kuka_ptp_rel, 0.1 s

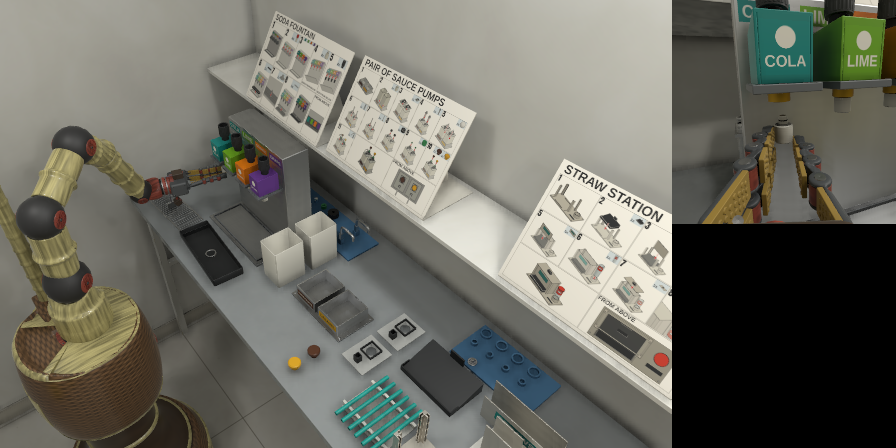R joints -41 2 57 92 62 -75 -26, 645 219 199, 95 -31 0, -31 -95 1, 19. Torso joints 155. Base. Camera -65 -1351 1398, 47 60 -65, 78 -63 -2

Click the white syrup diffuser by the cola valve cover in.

PTP_REL {A1 0.17, A2 -0.09, A3 -0.01, A4 0.05, A5 -0.38, A6 0.28, A7 0.02}
GRIP(11.4)
